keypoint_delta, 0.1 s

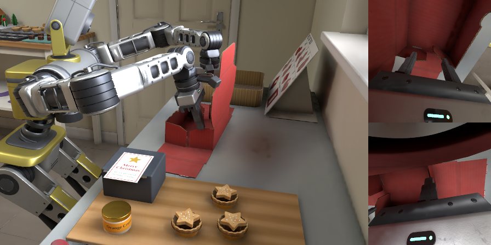R 57 399 892, 30 95 4, -25 12 -96, 0. L 91 398 1108, -1 100 0, -96 0 29, 63. Base. Camera 480, 1 40 92, 100 -2 0

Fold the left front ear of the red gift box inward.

R487485471485506497482504488 L498512499498500502507499500 B500500500
